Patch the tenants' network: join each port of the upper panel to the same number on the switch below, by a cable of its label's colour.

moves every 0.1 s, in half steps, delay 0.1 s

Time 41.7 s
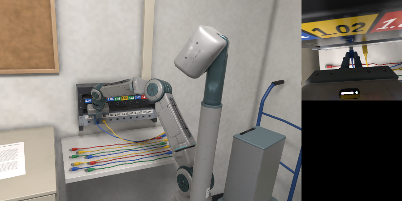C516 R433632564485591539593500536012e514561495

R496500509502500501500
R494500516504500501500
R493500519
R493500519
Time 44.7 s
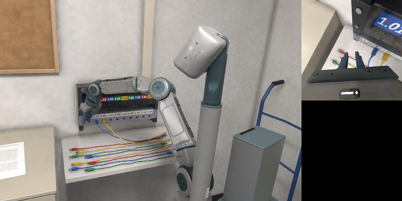C516 R419625548464590523553500585021e519562498

R466556468500436500500
R476564475500436500500
R485568483500436500500e497570561
R489568491500440500500
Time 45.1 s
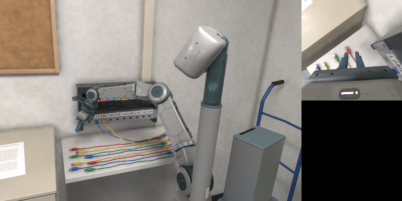C516 R411636541458591504509500600021e517571508

R495562495500450500500
R496554493500460500500
R496542495500476500500
R497532497500490500500
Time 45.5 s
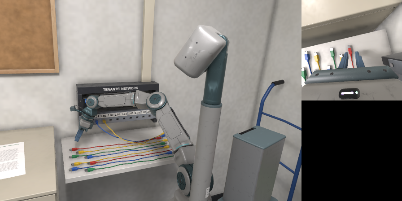C516 R410649539460591488472500596021e515585517

R498518499
hold
hold
hold
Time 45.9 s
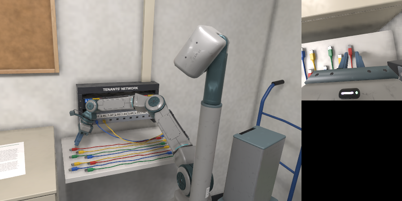C516 R409653539460591486467500595021e514588518

hold
R496510495500498500500
R493520491499496502500
R491530490498494501500
R494534493500496500500
R494528493
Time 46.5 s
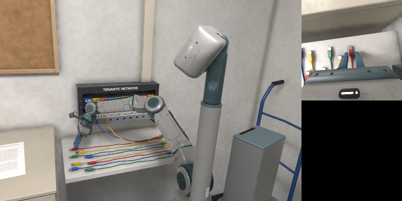C516 R408657538460590485465501594021e513590519

R499520498
R502510499
R500504500500498500478
hold
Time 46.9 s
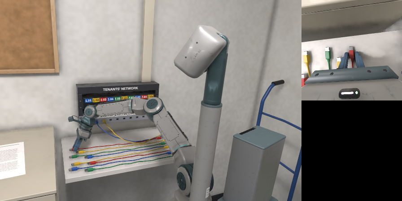C516 R407661537460590485464500593022e513591519

R500504500
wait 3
R504486501
R507468504500504500500
R512450505500518500500
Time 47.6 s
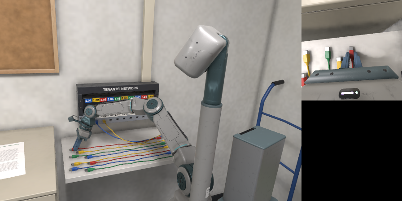C516 R408661537460591484464500593012e513591519

R514448506500536500500
R517448510500550500500
R520450511500556500500e521434463
R522452512500558500500
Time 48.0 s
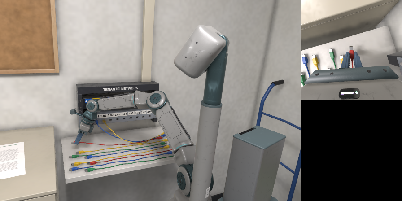C516 R410650539458590494485500599012e517580515

R525456514499560498500
R527456513499560498500
R527458515500560500500
R530460518500560500500
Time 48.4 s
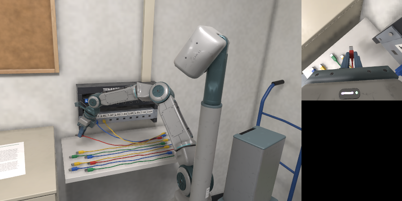C516 R415641541459591512528500596012e519567504

R533462520500560500500
R531466522499560498500
R528468527500560500500
R522476533500556500500
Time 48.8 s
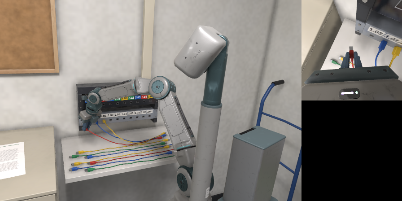C516 R422633546468590528566500575013e518558493

R519486538500552500500
R508498537500544500500
R499508532500536500500e469522509
R493512525500522500500
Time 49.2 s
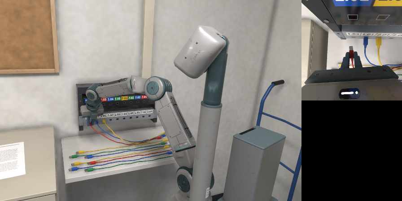C516 R426629553480590538589500546013e513558490

R494514523
R497508513
hold
R500500500
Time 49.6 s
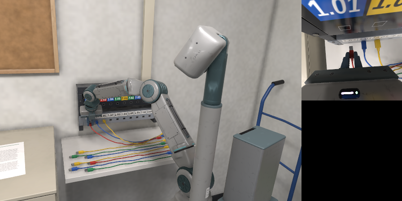C516 R425632557484590540593500537013e509562492

hold
hold
R495500505499502498500
R493498512
R492500515
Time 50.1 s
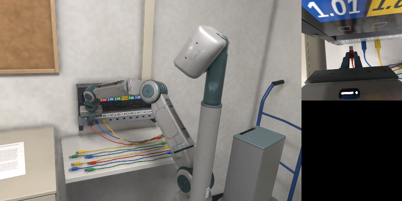C516 R424632558484590540593500537013e509562492

R494498514
R495498512
R496500509
hold
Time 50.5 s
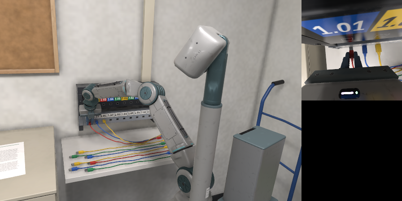C516 R423632560485591539593500536013e507565494

hold
hold
R496500509
R494500514502500501500
R492500517
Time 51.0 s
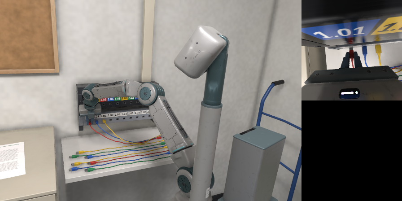C516 R423632561485591539593499536012e506566494

R493500519
R491500519505498503500
R492500517
R492500515
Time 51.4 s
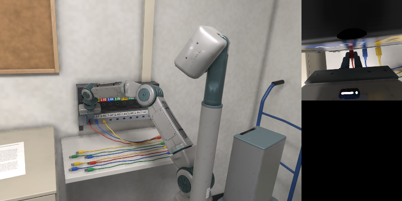C516 R422632563485591540593499537012e505567495

R492500515503500503500
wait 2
R495500505
R499500498501500502500
R501500498
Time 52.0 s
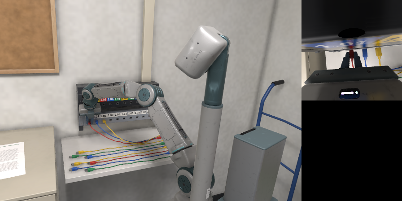C516 R422632563485590540593499537012e505567495

hold
hold
hold
R500500500500500500510
R500500500500500500509
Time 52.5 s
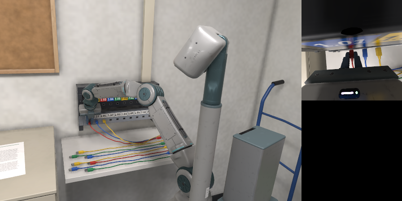C516 R422632563484590540593500537012e506566495

hold
hold
R501496498
R504484491
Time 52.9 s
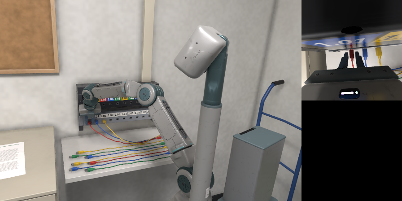C516 R422632563484590540593500537021e506566495

R505470480500496500500
R503466466500480500500
R502472456500462500500
R500480448500448500500
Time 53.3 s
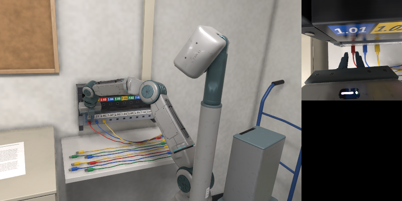C516 R423626557481590538589500545021e509563493

R496488441500442500500
R493498438500440500500e544484510
R493506440498440501500
R493518446498440501500
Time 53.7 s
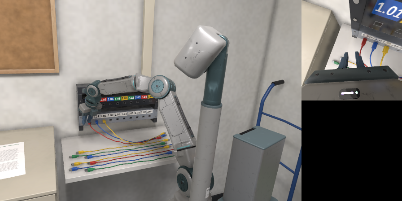C516 R422625545467590528563499577021e518557492

R494530448500440500500
R494542456500438500500
R497550468500440500500
R498556478500440500500
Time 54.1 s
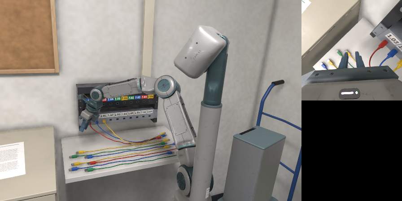C516 R420632535459591511524499597021e524559498

R498558484500440500500
R499558490500442500500
R500556494500448500500
R500548494500456500500
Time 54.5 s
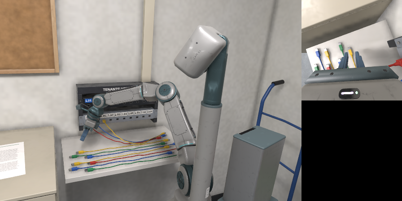C516 R420644532458591493483499598021e526569509

R499542496500466500500
R499536496500480500500
R499528496
R501516496e500510508
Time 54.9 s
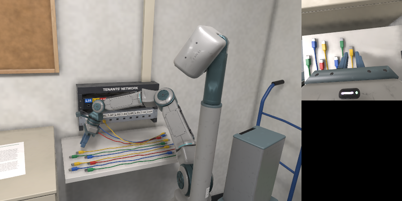C516 R420652531461591485462499593021e525578516

hold
hold
hold
hold
R498518499500502500500
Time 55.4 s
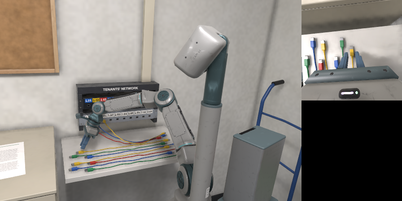C516 R420654531461591485463499593021e525579518

R496536499
R496542499498502501500
R498532501
R499518498
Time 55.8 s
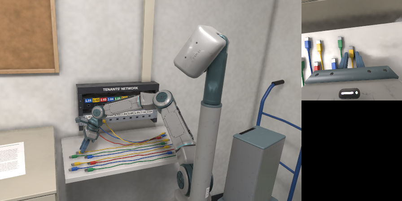C516 R419660531460591485464500593021e524581518

R499506498500500500478
hold
R500502500
hold
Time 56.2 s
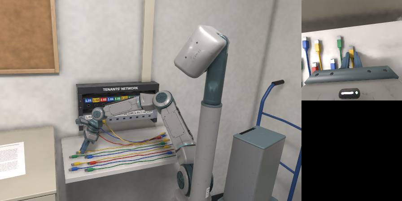C516 R419661530460590485464500593012e523582519

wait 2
R502484501
R505464503499502498500
R508436506500518500500
R510420507500536500500
R513410509500550500500
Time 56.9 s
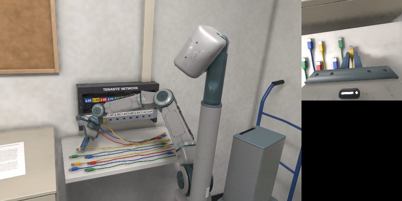C516 R420655531460591486469500595012e525578517

R516408512499556498500
R526412518500558500500
R537420529500560500500e523438435
R553438541500560500500
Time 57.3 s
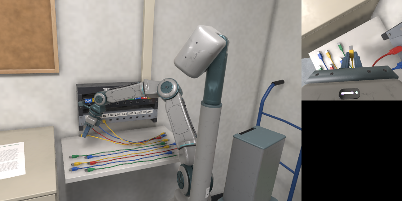C516 R423636534458591503507500600012e528562503

R562456551499560498500
R570474555499560498500
R574490556499560498500
R575500560500560500500
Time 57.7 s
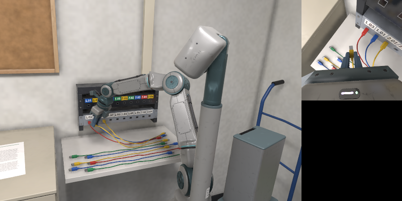C516 R436626543463591520548500587012e533552492

R572504563500558500500
R562508566500556500500
R551514564499552498500
R530520560501544498500
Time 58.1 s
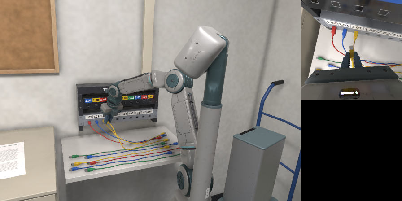C516 R451626556474591533580501560013e534549487

R511524553502536499500e476520525
R498522538500522500500
R497516526
R496508514
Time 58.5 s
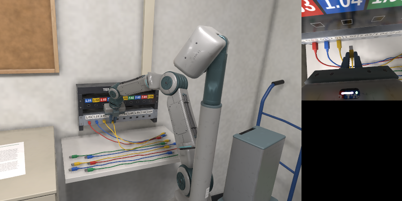C516 R455630567484591539593500537013e529552491

hold
hold
hold
hold
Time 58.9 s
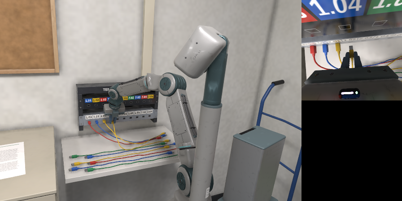C516 R454632569484591539593500537013e528554492

R496500507
R494500514502500499500
R492500517
R493500512
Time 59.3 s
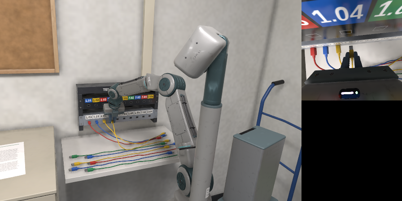C516 R453632571485591539593500537013e528554493

R495500512
R496500509
hold
hold
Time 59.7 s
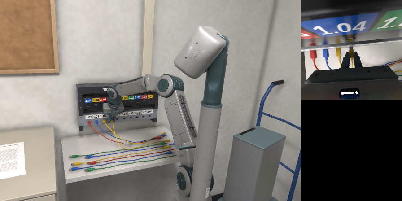C516 R452632572485591539593499537012e526556495

hold
R496498509502500501500
R494498514503500503500
R492498517
R492498517
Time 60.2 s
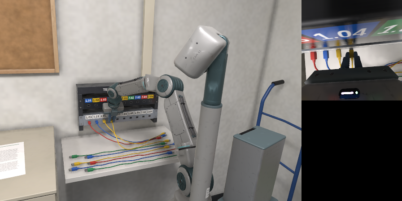C516 R452632573485591539593500537012e526557496

R493498519505500503500
R493498519
R494498514
R494498514505500503500
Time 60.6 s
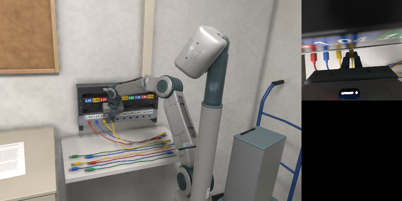C516 R452632574485591539593500537012e525558497

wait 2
R497498505502500501500
R499498498
R501498498501500502500
R501498498
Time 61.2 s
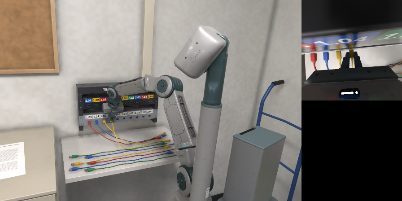C516 R452632574484590540593500537012e526557496

hold
hold
hold
R502498499500500500510
R500498500500500500509
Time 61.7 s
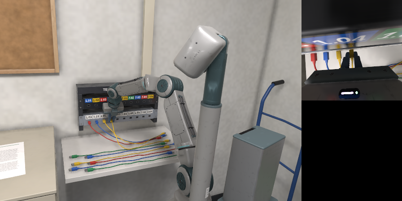C516 R452632574484590540593500537012e526557496

hold
R500500500
R502498499
R509484493500502500500
